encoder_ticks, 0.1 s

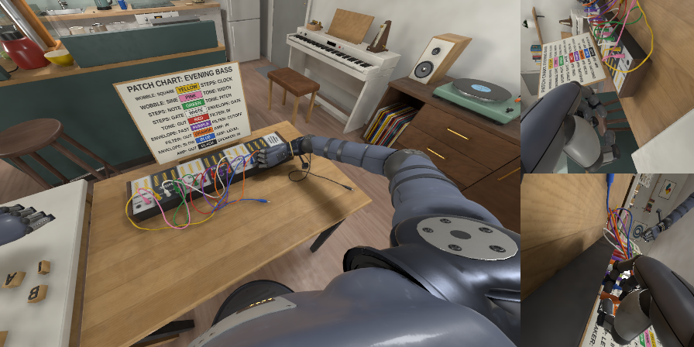R joints 53 53 -76 72 -21 50 -1, 608 -214 70, 78 51 -37, -54 84 1, 0, tips 17 36 105, 23 57 108, 7 46 63, -10 43 56, -22 42 51. L joints 2 102 -27 105 -18 24 42, 505 439 176, 70 12 -70, -18 98 -1, 11, tips 17 -28 106, 17 -65 108, 6 -44 74, -10 -40 66, -22 -40 60. Torso joints 660. Base. Camera 118 -28 605, 58 -24 -78, -38 -93 0
2647,2651,1188,2870,1814,2613,2040,0,17,36,105,23,57,108,7,46,63,-10,43,56,-22,42,51,2073,3209,1741,3242,1842,2319,2526,11,17,-28,106,17,-65,108,6,-44,74,-10,-40,66,-22,-40,60,660,0,0,2048

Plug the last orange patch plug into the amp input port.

2641,2640,1187,2842,1813,2625,2030,0,21,50,97,22,40,97,7,45,63,-10,43,56,-22,42,51,2060,3209,1756,3241,1834,2317,2536,11,18,-28,107,17,-65,108,6,-44,74,-10,-40,66,-22,-40,60,659,0,0,2048
